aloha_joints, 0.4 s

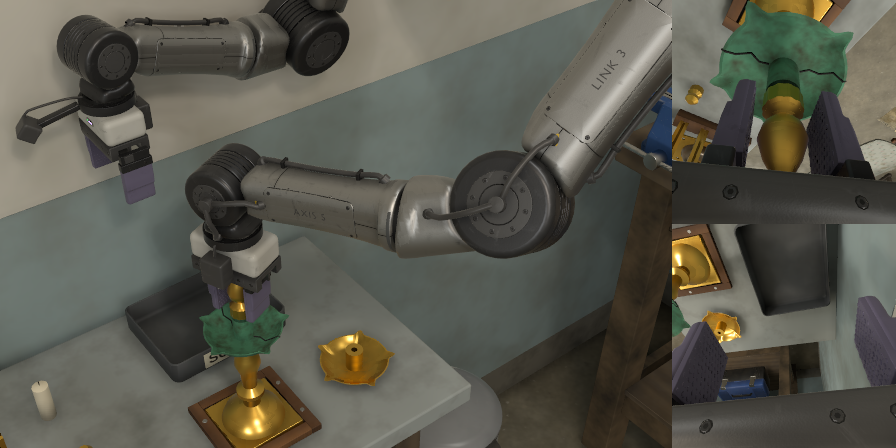R joints 12 16 -5 98 17 -109 7, 463 -301 1123, 0 0 -100, 0 -100 0, 94. L joints 34 -2 -71 68 32 -83 87, 419 -89 1029, 0 0 -100, -40 92 0, 40. Torso joints 708. Base. Camera 793 653 1769, -46 -65 -61, -81 59 -2
[0.601, -0.040, -1.234, 1.181, 0.553, -1.455, 1.513, 0.42, 0.212, 0.273, -0.088, 1.718, 0.302, -1.899, 0.130, 1.00, 0.708, 0.000, 0.000, 0.000]

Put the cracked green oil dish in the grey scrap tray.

[0.725, -0.009, -1.440, 1.179, 0.731, -1.366, 0.721, 0.42, 0.213, 0.273, -0.088, 1.717, 0.302, -1.899, 0.130, 1.00, 0.708, 0.000, 0.000, 0.000]
